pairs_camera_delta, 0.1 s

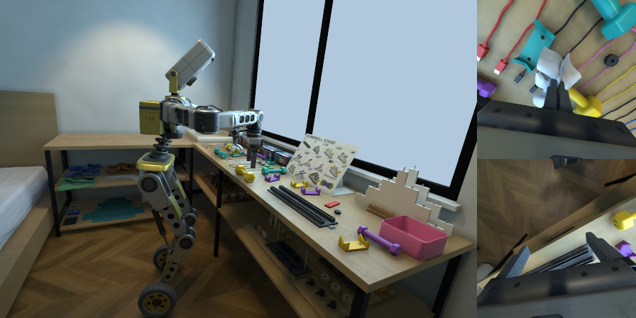R 57 14 1096, -8 96 25, -11 -26 96, 110. L -32 -112 1979, -7 96 25, -82 -20 53, 3. Base. Camera 471, 8 -96 -25

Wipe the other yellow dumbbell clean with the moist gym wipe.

R: position x=+0 y=+0 z=+0 | L: position x=+6 y=+5 z=-11 rotation rx=+0.1 ry=+0.0 rz=+0.2 grip=+3 | base forward=+0 left=+0 turn_left=+0.0
